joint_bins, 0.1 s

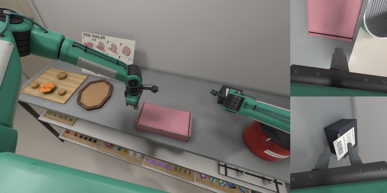R joints 68 48 -96 93 20 -62 -2, 725 -341 913, 71 -27 -66, 65 -14 75, 41. L joints 102 32 -126 108 90 -58 -22, 536 150 952, 1 -1 -100, -100 8 -1, 0. Torso joints 735. Base. Head 12 49. Camera 132 15 1523, 64 14 -76, 21 -98 0

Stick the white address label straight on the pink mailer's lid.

128 128 128 128 128 128 128 96 128 128 128 128 128 128 128 0 128 128 128 128 128 128
